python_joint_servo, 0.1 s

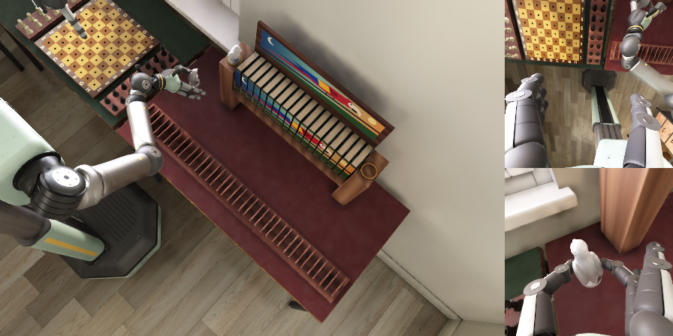R joints 42 5 -81 68 54 -69 138, 699 -42 110, 81 -29 -50, -37 -93 -7, 33, tips 0 -27 144, 23 89 140, 0 23 146, -23 79 145. L joints 154 34 -122 114 -78 49 -109, 434 191 507, 0 0 -100, 0 -100 0, 126, tips 0 76 145, 23 -74 147, 0 -74 147, -23 -74 147. Torso joints 818. Base. Camera 183 -720 1552, 26 16 -95, 67 -74 6
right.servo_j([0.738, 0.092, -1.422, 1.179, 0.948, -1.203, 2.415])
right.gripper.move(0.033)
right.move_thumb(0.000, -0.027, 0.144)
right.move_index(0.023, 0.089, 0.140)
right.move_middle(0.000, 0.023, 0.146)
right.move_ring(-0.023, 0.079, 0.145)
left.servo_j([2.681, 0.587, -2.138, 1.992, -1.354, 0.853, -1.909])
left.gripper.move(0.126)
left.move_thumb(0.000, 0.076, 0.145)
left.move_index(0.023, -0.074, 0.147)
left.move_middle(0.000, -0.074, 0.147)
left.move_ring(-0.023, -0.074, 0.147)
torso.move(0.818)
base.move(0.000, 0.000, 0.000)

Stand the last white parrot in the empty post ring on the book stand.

right.servo_j([0.745, 0.271, -1.403, 1.476, 0.962, -1.235, 2.289])
right.gripper.move(0.018)
right.move_thumb(0.000, -0.007, 0.138)
right.move_index(0.023, 0.088, 0.141)
right.move_middle(0.000, -0.007, 0.133)
left.servo_j([2.680, 0.586, -2.138, 1.991, -1.354, 0.852, -1.909])
